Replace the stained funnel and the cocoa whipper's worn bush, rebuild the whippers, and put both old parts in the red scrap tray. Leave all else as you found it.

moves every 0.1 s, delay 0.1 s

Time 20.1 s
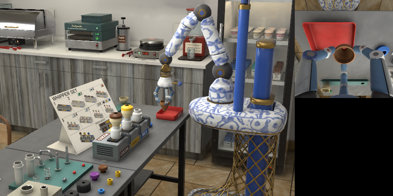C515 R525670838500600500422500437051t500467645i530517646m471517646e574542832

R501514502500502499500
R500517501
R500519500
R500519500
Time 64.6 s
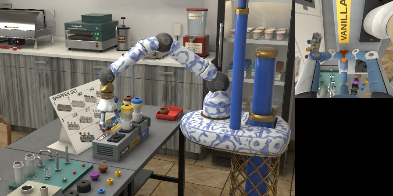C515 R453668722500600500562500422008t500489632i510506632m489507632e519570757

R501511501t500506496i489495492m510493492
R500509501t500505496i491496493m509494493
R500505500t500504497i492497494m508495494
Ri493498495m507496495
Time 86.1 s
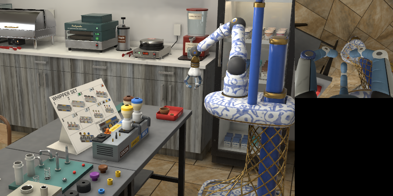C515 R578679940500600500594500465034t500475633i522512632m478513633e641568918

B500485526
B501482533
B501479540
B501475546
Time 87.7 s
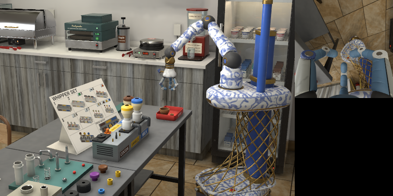C515 R534679930500600500594500533034t500475633i522512632m478513633e599568953

B504451589
B504453586
B504454585
B503453585
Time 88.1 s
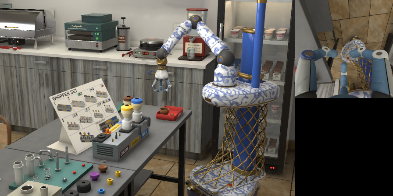C515 R521679919500600500583500556034t500475633i522512632m478513633e578568958

B503455581
B503457579
B503459574
B503460572
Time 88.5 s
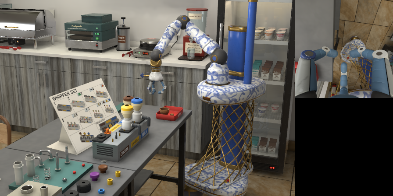C515 R512679907500600500567500574034t500475633i522512632m478513633e559568958

B502463567
B502466562
B502469557
B501472550
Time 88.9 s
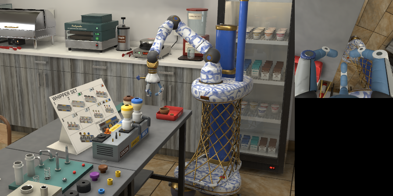C515 R507679895500600500552500585034t500475633i522512632m478513633e542568954

B501475545
B501479538
B501483531
B500487524
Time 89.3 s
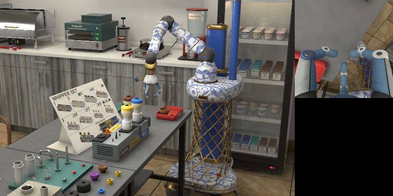C515 R505679887500600500541500591034t500475633i522512632m478513633e532568950

B500490518
B500494511
B500496504
B501490500
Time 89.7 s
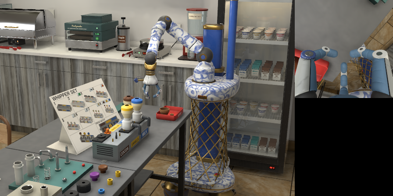C515 R505679884500600500537500593034t500475633i522512632m478513633e528568947

B503478499
B506466500
B507457500
R500500500 B507454500
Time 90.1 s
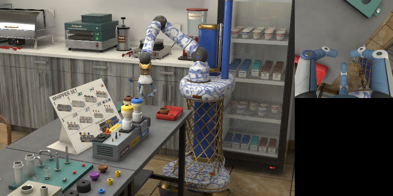C515 R494679887500600500537500593034t500475633i522512632m478513633e520568949

B507456500
B506465500
B504475500
hold
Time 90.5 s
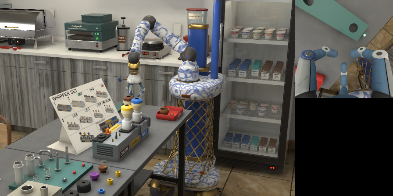C515 R478679891500600500537500593034t500475633i522512632m478513633e502568953

hold
hold
hold
hold
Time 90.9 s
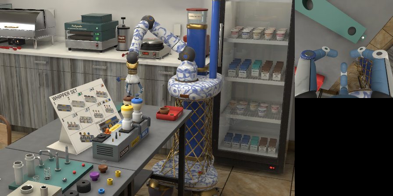C515 R476679891500600500537500593034t500475633i522512632m478513633e499568954

hold
hold
hold
R498500501500502500500
R495501502500505500500
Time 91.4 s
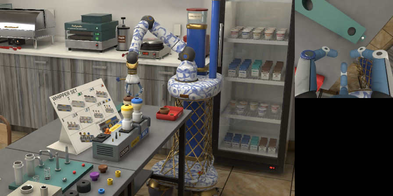C515 R476679891500600500537500593034t500475633i522512632m478513633e500568954

R490502503500509500500
R486503505500513500500
R482503507500517500500
R479503508500519500500
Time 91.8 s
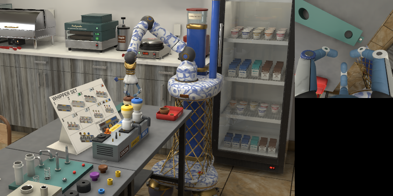C515 R473679892500600500548500588034t500475633i522512632m478513633e499569954

R478504508500520500500
R478505508500520500500
R478504507500520501500
R478503507500520501500
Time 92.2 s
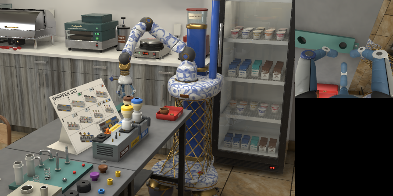C515 R464681896501600500571499571034t500475633i522512632m478513633e497571953

R479504508500520501500
R479504508500520500500
R478504508500519500500
R478504508500519501500
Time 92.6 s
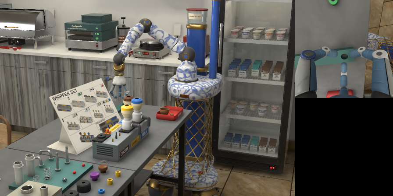C515 R455683899501600500588499547034t500475633i522512632m478513633e495574952

R479504508500520501500
R478504508500521500500
R478504508500520500500e493512500
R478504507500519501500
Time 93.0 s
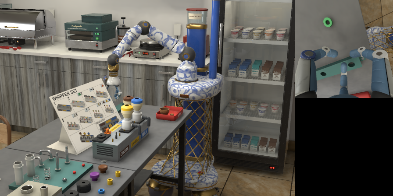C515 R445685902501600500598499519034t500475633i522512632m478513633e493577951

R478504508500520501500
R479504507500520501500
R479504508500519501500
R481503507500518500500
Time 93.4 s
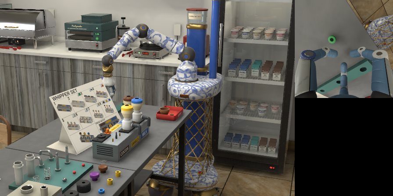C515 R436687905500600500600500490034t500475633i522512632m478513633e490582950

R483503506500515500500
R486502505500512501500
R491502504500509501500
R495501502500505501500
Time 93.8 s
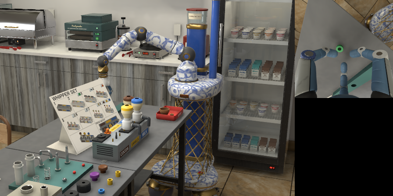C515 R429688907501600500595500468034t500475633i522512632m478513633e488586948

R498500501500502500500
R499500500
hold
hold
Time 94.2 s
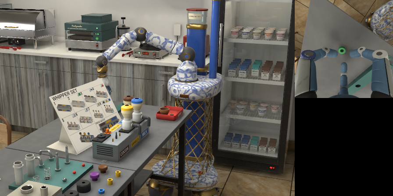C515 R427688908500600500593500464034t500475633i522512632m478513633e487587948

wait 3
R498504501
R497509502
R496514502
R497517502
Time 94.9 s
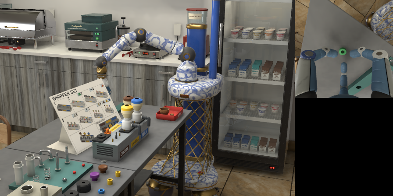C515 R427690908500600500593500464034t500475633i522512632m478513633e487589947

R498515501
R499511500499501501500
hold
R501502500500500500500
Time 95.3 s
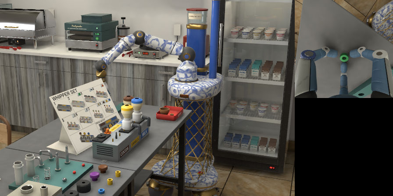C515 R426696908500600500593500463034t500475633i522512632m478513633e485593947

hold
Ri500501501
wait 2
Rt500505500i496498500m504497500
hold
Rt500505500i496498500m504497500
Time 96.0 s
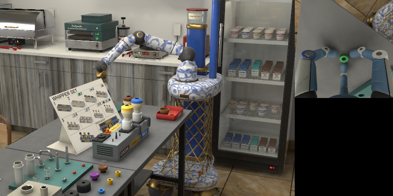C515 R426697909500600500593500464032t500476633i521512632m479512633e485593947

Rt500503500i496498500m504498500
R500500500t500503500i496498500m504498500
Rt500503500i496498500m504498500
Rt500503500i496498500m504498500
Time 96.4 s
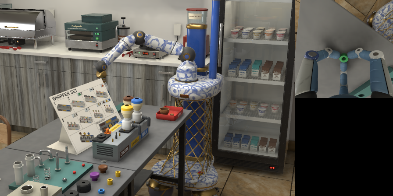C515 R426697909500600500593500464021t500481633i516509632m484509632e485593947

Rt500500499i499500499m501499499
Rt500501498i497498497m504498497
Rt500502498i496498497
Rt500503499m504498498
Rt500503499
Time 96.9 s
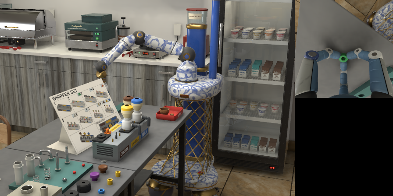C515 R426697909500600500593500464018t500482632i514508631m486508632e485593947

R500498500
R500494500
R500486500
R501477500
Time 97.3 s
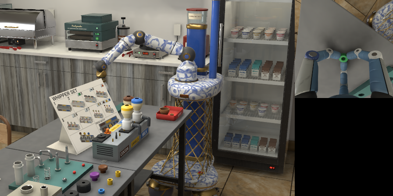C515 R426696909500600500593500463017t500483632i514508631m486508632e485592947

R501469500
R500466500
R500467500
R500472500
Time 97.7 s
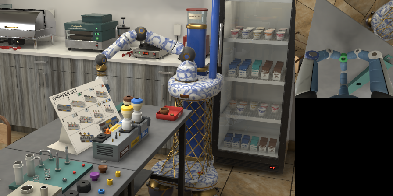C515 R426684909500600500593500463017t500483632i514508631m486508632e488585948

R501479500
R501487500
R500493500
R499497500
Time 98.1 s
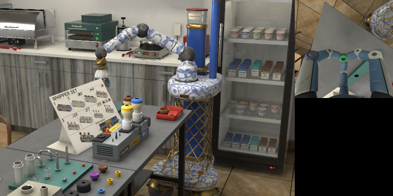C515 R426675909500600500593500463017t500483632i514508631m486508632e491581948

hold
hold
hold
B499503500
Ri497497499m504497498 B498512500
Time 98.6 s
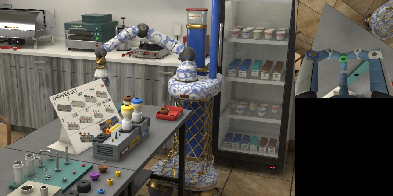C515 R426674909500600500593500463017t500483632i514508631m486508632e491581948

B496524500
B494534501
B492541501
B492543501
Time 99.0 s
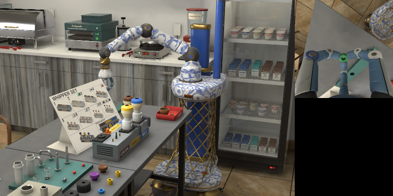C515 R434674907500600500593500464017t500483632i515508632m486508632e499581946

R501499500 B492541501
B494534501
B496523500
B498511500
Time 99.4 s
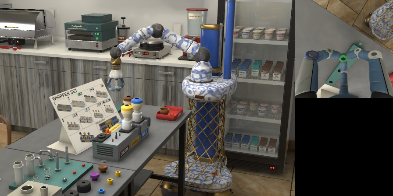C515 R451674903500600500593500464017t500483632i515508632m486508632e516581943

B499505497
B500505491
B500509483
B500513476
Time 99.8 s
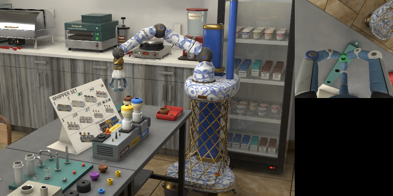C515 R454674904500600500593500463017t500483632i515508632m486508632e519581943

B500517469
B501520463
B501524456
B502528450
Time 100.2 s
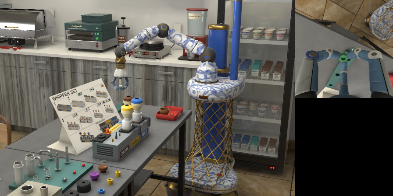C515 R457674914500600500589500455017t500483632i515508632m486508632e525581947

B502531444
B502534438
B502537434
B502540429
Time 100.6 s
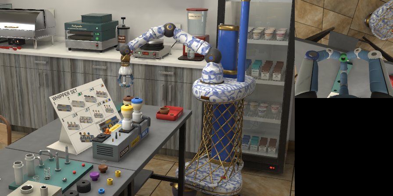C515 R464674931500600500581500441017t500483632i515508632m486508632e537581953

B503543425
Ri496498497m503496497 B503544422
B503546418
B503546417
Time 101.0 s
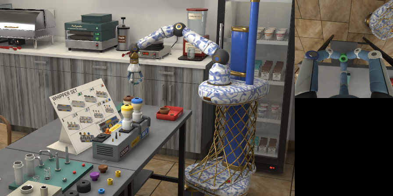C515 R479674952500600500566500425017t500483632i514508632m486507632e555581958

B504548414
B504549412
B504549413
B504549412
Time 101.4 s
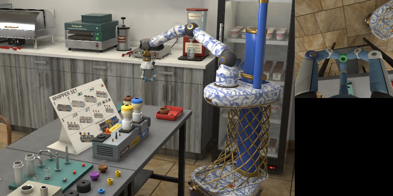C515 R501674972500600500546500411017t500482632i514508631m486507632e576581959

B504549411
B504548414
B504548415
Rm503498498 B504545419
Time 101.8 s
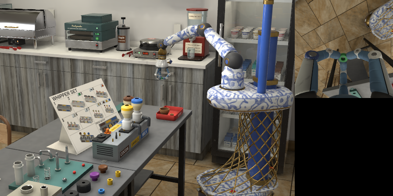C515 R528674986500600500522500402017t500482632i514508631m486507632e597581954

B503544420
B503542424
B503541427
B502538432
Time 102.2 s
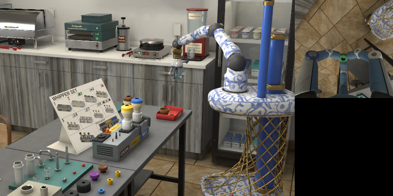C515 R555674993500600500499500400017t500482632i514508631m486507632e615581946

B502535437
B502533441
B501530448
B501526454
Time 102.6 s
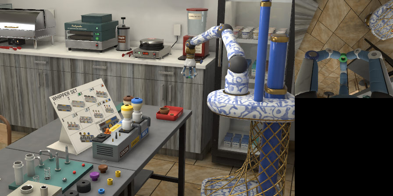C515 R579674993500600500478500402017t500482632i514508631m486507632e629581934

Ri497498499m504498498 B501522459
B501519466
B500515473
B500511480
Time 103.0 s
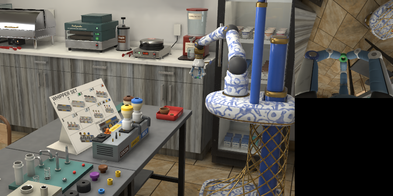C515 R591674992500600500468500405017t500482632i514508632m486507632e634581929

B500507488
B500504495
B500503499
B500508500
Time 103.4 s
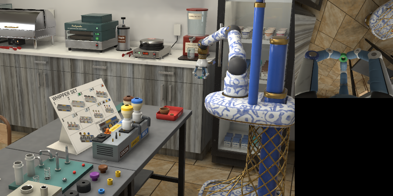C515 R596674990500600500464500407017t500482632i514508632m486507632e636581926

B500515500
B499521500
B499527501
B499533501
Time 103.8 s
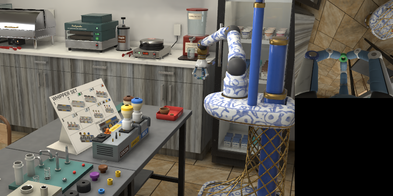C515 R594674985500600500464500407017t500482632i514508632m486507632e634581920

B499539500
B499544500
B499550500
B499553500
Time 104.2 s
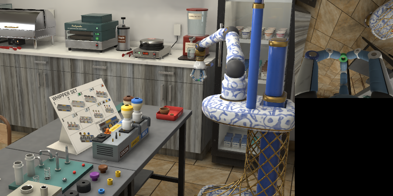C515 R589675970500600500464500407017t500482632i514508632m486507632e629581905

B499557500
B498559500
B498561500
B499563501
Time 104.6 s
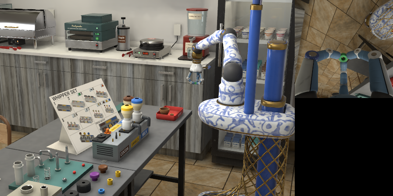C515 R581674948500600500464500407017t500482632i514508632m486507632e621581883

B499565501
B498565500
Ri497497498 B498564500
B499562500
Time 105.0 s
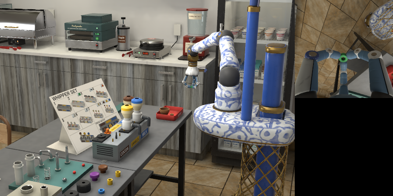C515 R571674923500600500465500407017t500482632i514508632m486507632e612581858

B499559500
B499556500
B498554500
B499550501
